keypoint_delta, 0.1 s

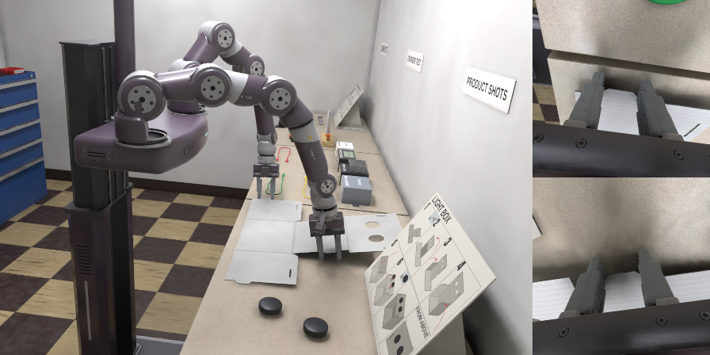R 226 621 1147, 21 98 2, -97 21 10, 39. L 41 625 1580, 4 98 -21, 99 -7 -11, 39. Base. Camera 651, 2 33 94, 100 -7 0

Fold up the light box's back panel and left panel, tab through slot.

R475496493533480516547495514 L506492492486505511495499510 B500500500
